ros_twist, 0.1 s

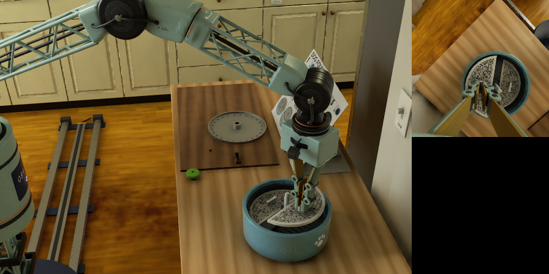R 982 -393 155, 0 0 -100, -60 80 1, 7. Base. Camera 649 -1434 1079, 6 83 -55, 99 -10 -3

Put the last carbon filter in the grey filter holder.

twist: {linear: {x: 0.000, y: 0.000, z: 0.000}, angular: {x: 0.00, y: 0.00, z: 0.00}}
gripper: {position: 0.000}
cmd_vel: {linear: {x: 0.000, y: 0.000}, angular: {z: 0.00}}
